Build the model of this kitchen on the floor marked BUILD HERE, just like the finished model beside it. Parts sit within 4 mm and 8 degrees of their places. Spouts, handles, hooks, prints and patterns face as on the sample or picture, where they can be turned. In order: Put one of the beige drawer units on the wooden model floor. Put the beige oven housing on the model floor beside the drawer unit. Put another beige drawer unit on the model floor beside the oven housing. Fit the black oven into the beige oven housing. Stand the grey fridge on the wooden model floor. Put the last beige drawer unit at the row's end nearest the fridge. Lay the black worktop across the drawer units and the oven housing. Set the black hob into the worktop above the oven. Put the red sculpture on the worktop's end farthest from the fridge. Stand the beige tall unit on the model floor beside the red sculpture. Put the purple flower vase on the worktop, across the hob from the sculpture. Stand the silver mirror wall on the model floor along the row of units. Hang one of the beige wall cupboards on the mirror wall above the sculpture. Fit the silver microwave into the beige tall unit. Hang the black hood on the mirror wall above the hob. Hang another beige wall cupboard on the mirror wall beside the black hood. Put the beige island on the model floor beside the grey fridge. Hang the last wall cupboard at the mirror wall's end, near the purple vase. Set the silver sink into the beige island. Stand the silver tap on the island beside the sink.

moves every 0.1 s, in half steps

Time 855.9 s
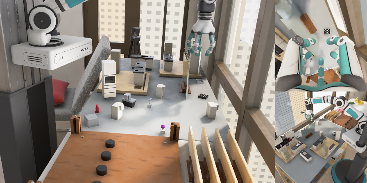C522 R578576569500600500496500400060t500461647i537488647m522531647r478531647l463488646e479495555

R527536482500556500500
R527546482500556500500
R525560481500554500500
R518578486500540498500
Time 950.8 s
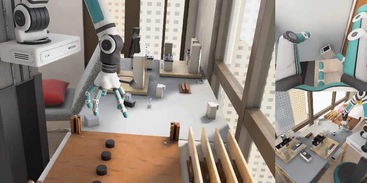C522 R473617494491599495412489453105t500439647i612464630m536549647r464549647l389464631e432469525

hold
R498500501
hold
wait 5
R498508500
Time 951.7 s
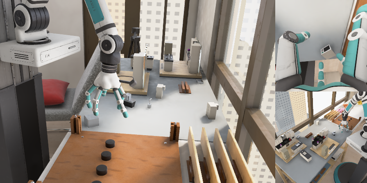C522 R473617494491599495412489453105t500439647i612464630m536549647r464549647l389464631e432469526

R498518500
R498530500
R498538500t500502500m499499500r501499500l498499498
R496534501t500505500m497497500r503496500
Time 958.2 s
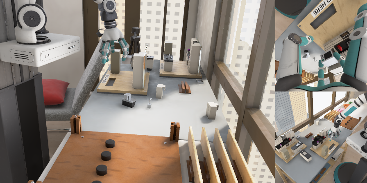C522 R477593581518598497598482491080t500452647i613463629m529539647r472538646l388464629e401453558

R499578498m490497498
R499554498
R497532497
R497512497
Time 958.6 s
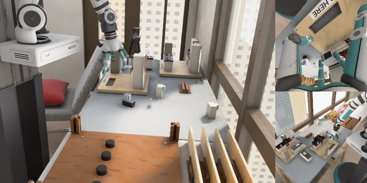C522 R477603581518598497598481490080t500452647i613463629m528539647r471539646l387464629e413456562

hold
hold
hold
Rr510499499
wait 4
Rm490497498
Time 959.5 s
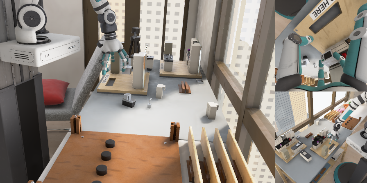C522 R477603581519598498598481490080t500452647i613463629m528539647r471539647l387464629e413456563

R499500498
Rr511498499
R499498498
hold
R499498498
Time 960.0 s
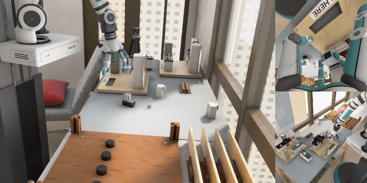C522 R477603581519598498598481490079t500452647i613463629m528538646r471539647l387464629e413456563

hold
Rm490498498r511498498
R504498501500502498500
R510496500499504496500
R512496501r512498498
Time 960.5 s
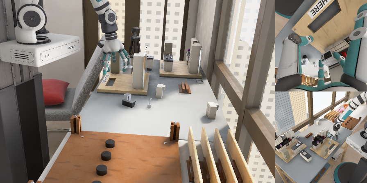C522 R479603581520598497597480489079t500452647i613463629m528538646r471539647l387464629e414457563

R511498499
R511498497
R511498497m489499499
R507500498
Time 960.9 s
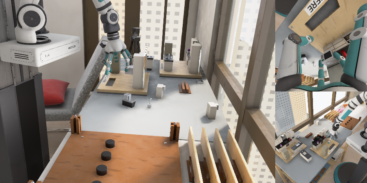C522 R481603581520598497597480489079t500452647i613463629m529539646r472539647l387464629e415457563

R506500499
R509498498
R511498499
R511498499
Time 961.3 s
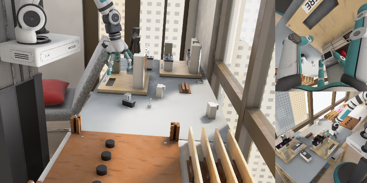C522 R484604581520598497597480489080t500452647i613463629m529539647r472539647l387464629e417458563

R507498498
R503498497
Rm488498498
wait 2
Rt500497500m490500499r509501498
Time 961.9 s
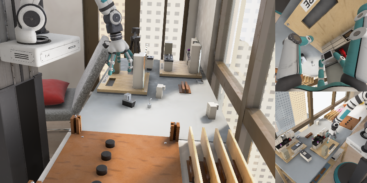C522 R484604581520598497597480489080t500452647i613463629m529539647r472539647l387464629e417458563

R498500500t500493500m492504499r507504498
Rt500490500m495508499r504508498
Rm497509499r503509499
Rt500495500m498508499r502507499
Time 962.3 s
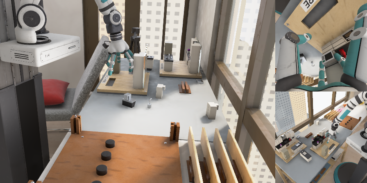C522 R484604581520598497597480489094t500444647i613463629m529546646r471546646l387464629e418458563

R499498498m499505499r501505500
Rm498504500r502504500
Rm498503500
Rm499502500r502502500
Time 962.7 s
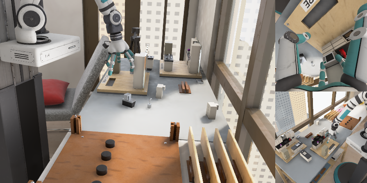C522 R485604581520598497597480489102t500442647i613463629m530551646r470551646l387464629e418458563

Rr501500500
Rm499500500
R498500500m500499500r500498501
Rm500498500r499498501
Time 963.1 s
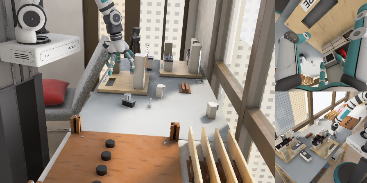C522 R484604581520598497597479489102t500442647i613463629m530552646r470552646l387464629e418458563

Rm501497501r499497501
R499498498m501497500r496496500
Rm502497500
Rm503498500r497498500
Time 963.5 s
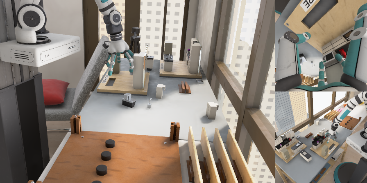C522 R485604581520598497597479489100t500442647i613463629m532548646r467547647l387464629e418458564

hold
hold
hold
R484500500499494498500t500497500m502503500r498502500
R469502501497488495500t500498500m501502500r499501500
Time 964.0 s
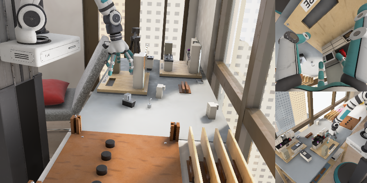C522 R484604581521598497597479490101t500441647i613463629m534547647r465547647l387464629e417458564

R462504505495478495500t500495500m503504500r497504500
R467506510494468492500t500499500m501501500r499502500
R476508515492464492500t500496500m503503500r498504500
R484508517492464492500t500499500m501501500r499502500
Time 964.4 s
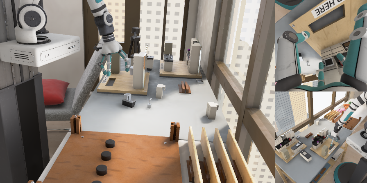C522 R477606583527596497596474512108t500438647i613463629m536550647r463550647l387464629e414457564

R491506512494472492500t500495500m503504500r497504500
R499504506495482495500t500499500m501502500r499501500
R508502502499492498500t500496500m503504500r497503500
R513500499t500495500m503505500r497504500
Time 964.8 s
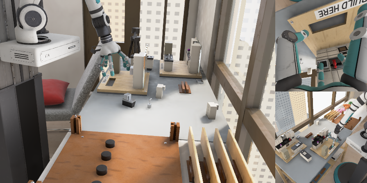C522 R477607585531595498592471528114t500435647i613463629m538553647r462553647l387464629e414457566

R515500498m503504500
R517498498
R513498497
R509498496
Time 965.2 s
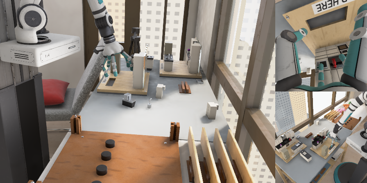C522 R481607585531595498592471527123t500430647i613463629m541557647r459556647l387464629e416458566

hold
R498498500
R488496499
R480496499
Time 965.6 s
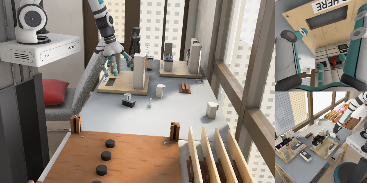C522 R480607585531595498592471527123t500430647i613463629m541557647r459556647l387464629e416458566

R475494500
R477496501
R485498501
R494498499
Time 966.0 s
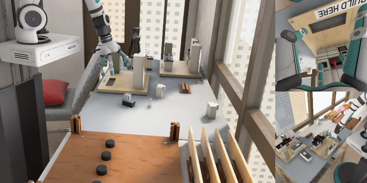C522 R476606585531595498592471527124t500430647i613463629m541557647r459556647l387464629e413457565

hold
hold
hold
hold
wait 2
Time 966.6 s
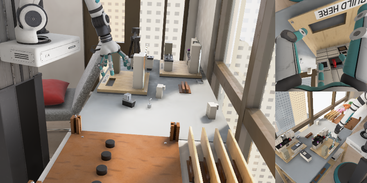C522 R476606585531595498592471527124t500430647i613463629m541557647r459556647l387464629e413457565

R498488500t500506500m498497500r502498500
R498476500t500509500m496495500r504495500
R499460498t500512500m494492500r506493500
R497448497t500509500m494491500r506491500
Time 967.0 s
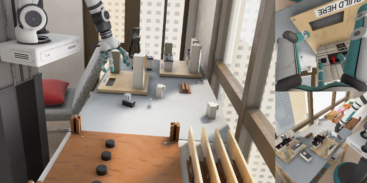C522 R476600585531595498592471527108t500440647i613463629m537551647r463551647l387464629e408455563

R498440500m493490500r507491500
R499438498t500503500m493490500r507491500
R502440490t500503500m493490500r507491500
R505446481t500506500m493490500r507490500
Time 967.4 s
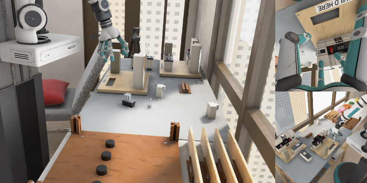C522 R477587584531595498592471527087t500445647i613463629m529540647r471541647l387464629e396453557

R511462464t500508500m493490500r507490500
R517482449500498500500t500510500m493490500r507490500
R518500443500496502500t500511500m493490500r507490500
R518512443497494503500t500512500m497496500r503495500
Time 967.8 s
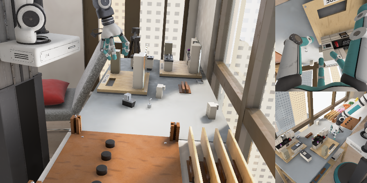C522 R480584573530595499591472529061t500456647i613463629m521529647r479530647l387464629e392452554

R518520445494488507500t500512500m497496500r503495500
R518524445494480509500t500502499m498498499r502498499
R517526447493476511500t500501499i498501502m497496499r503496499l503501502
R515528446495476511500t500503500i500501500m499499500r501498500l499500500
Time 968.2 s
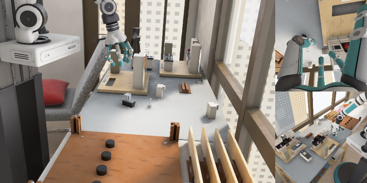C522 R484590562523597499588480544051t500463646i612463630m519526646r481526646l389464630e400453555

R515528448495476511500t500503500i499500501m499499500r501499500l500499500
R517528449495476511500i498501502r500499500l501500501
R517528449495474511500t500501500i501499499r501500500l499500500
R517528449496474509500t500501500i500500499r501499500
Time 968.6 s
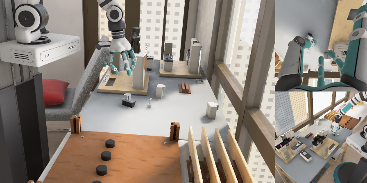C522 R488597551515599500579489560048t500466647i612464630m518525646r482526647l389464630e412456553

R515528448496474509500t500502499i499500500m499499499r501498499l501501501
R515528448497476512500t500501500i501500499m501500500r499500500l499500499
R515528448497476512500t500502500r499501500
R515528448498476510500m501501501
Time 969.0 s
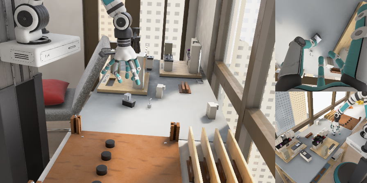C522 R491603540506600500567496574047t500468646i613463629m519525646r481525646l388464629e423460548

R514528450500476510500
R513528454500478510500
R507526471499484506500
R501520488
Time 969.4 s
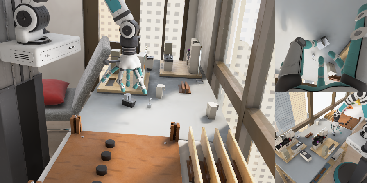C522 R494609532500600500556500583048t500468646i613464629m519526647r481526646l387464629e433465544

R497510495500498500500
hold
hold
R498498500
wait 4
R498506500
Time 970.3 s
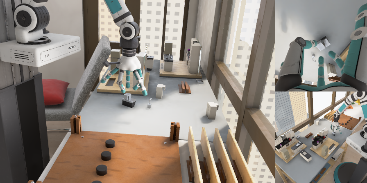C522 R494610532500600500556500583048t500468646i613464629m519526647r481526646l387464629e434466543

R498516500
R498530500500502500500
R498536500t500501500m498498500r501499500
R498532500t500504500m497496500r503496500
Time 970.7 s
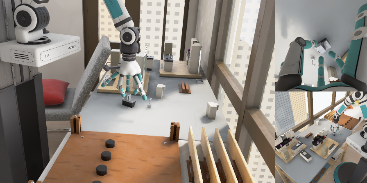C522 R494616532500600500557500582047t500469646i613464629m519526647r481526646l387464629e438469542

R498522500t500503499i499500501m498497499r502498499l501500501
R498510500t500501500i499500500m499499500r501500500l500499500
Rt500502500m499499500r501499500
Rt500502499i499500501m498498499r501498499l501500501
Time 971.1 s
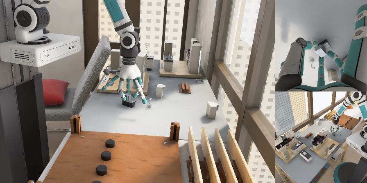C522 R494620532500600500557500582042t500471646i612464630m517523647r483524646l387463629e440471542

Rt500500501i501500499m499499500r500500501l500501500
Rt500502501m498497500r502497501
Rt500505501m498497501r503495501
Rt500505500m497496500r503496500
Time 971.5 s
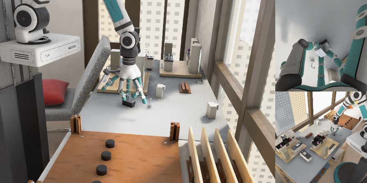C522 R494620532500600500557500582034t500475647i612464629m515520647r485520647l387464629e440471542

Rt500506500m497496500r504495500l500499500
Rt500501499m499499499r501499499
Rt500504498i500500501m498497498r502497498l502500502
Rt500505497i497501503m497496497r503496497l505502505
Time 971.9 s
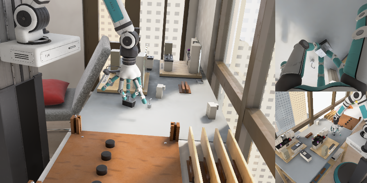C522 R494620532500600500557500582029t500477646i613463629m513519646r487518646l388463630e440471542

R498494500i494502505l507502506
R498484500t500505498i494502505l507502506
R496476499i494502505l506502505
R496474499i494502505l506502504
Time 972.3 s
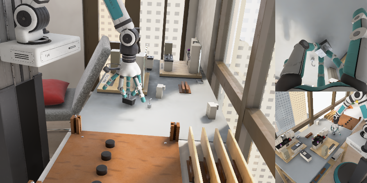C522 R494616532500600500557500582028t500478646i606466635m513518646r487518646l395466636e438469543

R499480498i494502505
Ri494502504l504501503
Ri493502504l505502503
R498498500
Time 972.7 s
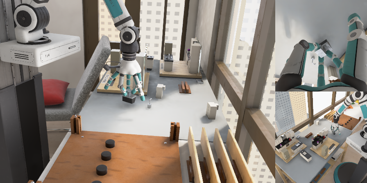C522 R494615532500600500557500582028t500478646i598468640m513518646r487518646l401468640e437468543

Ri494502503r502497499l502501501
Rl503501502
R496496499i497501502l504501502
R493492504500496500500
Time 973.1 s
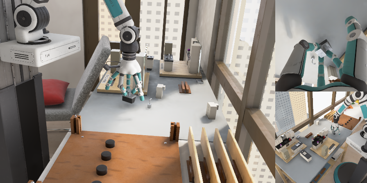C522 R494614532500600500556500583028t500478646i594470642m513518646r487518646l405469643e437468543

R488484514500490500500
R480470530500480500500
R474456545500468498500
R470444556500460498500
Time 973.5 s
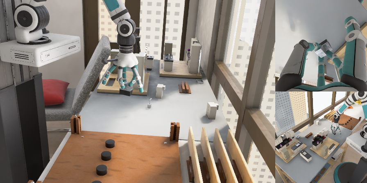C522 R490607540501600500540500592028t500478646i594470643m513518646r487518646l407470643e430464547

R468436564500452500500
R473430569500448500500
R478428571500448500500
R483428570500448500500
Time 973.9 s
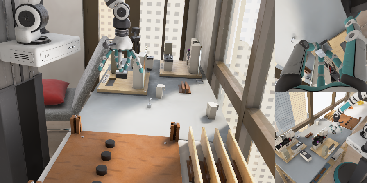C522 R485592555501600499503501600028t500478646i593470643m513518646r487518646l407470643e415457553

R487426569500446500500
R493426568502446500500
R502426566502446500500m499496499r502496498
R509428564500446500500
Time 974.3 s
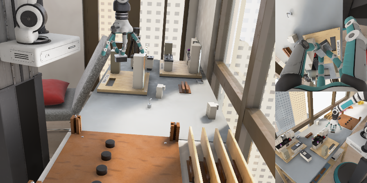C522 R484576570502600500462501593028t500478646i593470643m513518646r487518646l407470643e403454555

R513430563500446498500
R520438563500446498500
R524448562500446500500
R532462562500446500500
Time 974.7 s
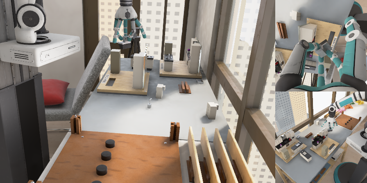C522 R489564584503600500428502570028t500478646i593470643m514518647r487518646l407470643e401453557

R539474559500446500500
R544490556500448500500
R548502555500448498500
R553512554500448498500
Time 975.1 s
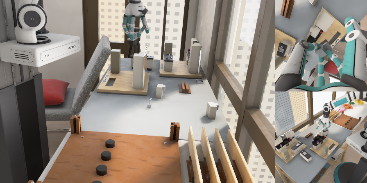C522 R500563597503600500407503536028t500478646i593470643m514518647r487518646l407470643e411456562

R556520549500450498500
R546528538500460498500m497497498
R533532525500472498500
R516528510500486498500
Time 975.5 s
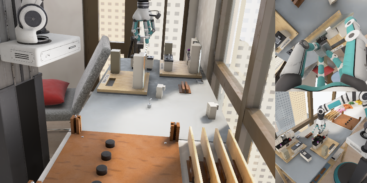C522 R509569605503600500400503509028t500478646i593470643m513518646r487518646l407470643e422461568

R503522503
R496510499
hold
hold
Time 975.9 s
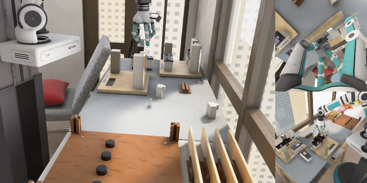C522 R510572605504600501400504509028t500478646i593470643m513518646r487518646l407470643e424462569

hold
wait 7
R498504500500500502500
R498508500
R500510502500498502500
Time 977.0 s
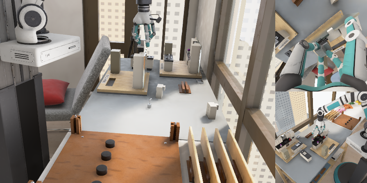C522 R510573605502600500400502509028t500478646i593470643m513518646r487518646l407470643e425462569

R500510502500498502500
R498506500500500502500m499496499r502498499
R497504497
R497510497
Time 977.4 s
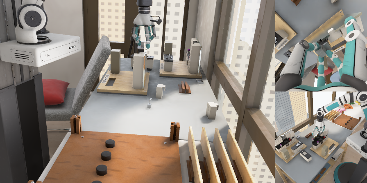C522 R510575605501600500400501509028t500478646i593470643m514518647r487518646l407470643e427463570

R496518499
R498520500
R498514500m497496498r502497499
R501506496
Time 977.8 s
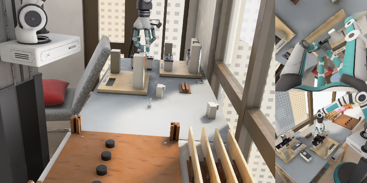C522 R510579605501600500400501509028t500478646i593470643m514518647r488518647l407470643e428464570

R505502495
R508500494
R506502493
R501506496
